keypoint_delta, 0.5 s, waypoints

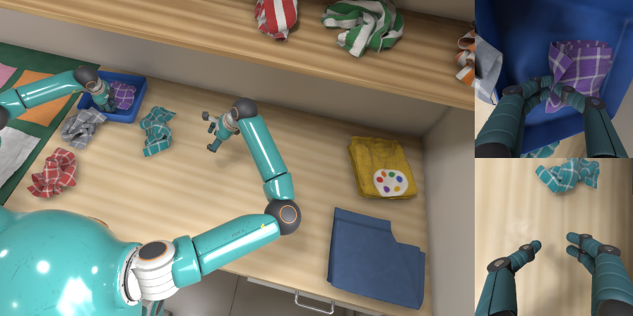R -32 900 641, -39 89 22, 19 -16 97, 39, tips 0 -29 146, 12 27 147, -12 27 147. L -442 1030 889, 4 94 34, 14 -34 93, 0, tips 0 7 143, 12 -7 145, -12 -9 145. Base. Camera 1842, 5 84 53, 100 -6 0

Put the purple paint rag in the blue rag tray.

R500499500498501495500500504t500500500i500499500m500500500 L502500500t500504501i500496501m500498500 B500500500
